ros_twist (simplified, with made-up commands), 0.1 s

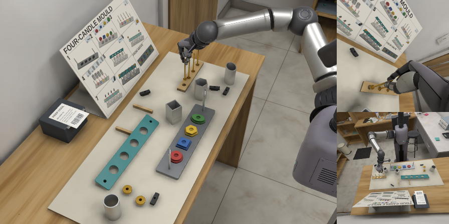R 596 -277 145, 0 0 -100, 87 -50 0, 0, tips 13 31 104, 14 46 106, 6 37 60, -8 34 53. Base. Camera 162 777 1063, 30 -63 -72, -90 -43 0

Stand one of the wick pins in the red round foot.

twist: {linear: {x: -0.053, y: 0.153, z: 0.053}, angular: {x: 0.01, y: -0.01, z: 0.28}}
gripper: {position: 0.000}
thumb: {thumb_x: 0.000, thumb_y: 0.000, thumb_z: 0.000}
index: {index_x: 0.000, index_y: 0.000, index_z: 0.000}
middle: {middle_x: 0.000, middle_y: 0.000, middle_z: 0.000}
ring: {ring_x: 0.000, ring_y: 0.000, ring_z: 0.000}
cmd_vel: {linear: {x: 0.000, y: 0.000}, angular: {z: 0.00}}
